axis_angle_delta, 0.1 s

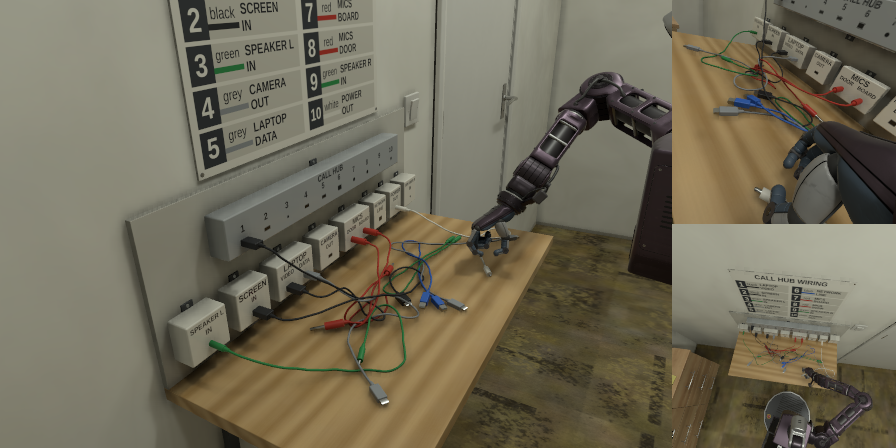R 397 25 903, -24 25 -94, 71 70 0, 11, tips 14 23 90, 15 56 91, 5 37 62, -8 34 54, -18 33 49. Base. Camera -112 920 1422, 68 -61 -40, -68 -73 -5

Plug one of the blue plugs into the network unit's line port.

position: -0.1 0.1 1.8; rotation: -0.37 0.88 0.29 0.1; thumb: 0.0 -0.1 0.0; index: 0.0 0.0 0.0; middle: 0.0 0.0 -0.1; ring: 0.0 0.0 0.0; little: 0.0 0.0 0.0
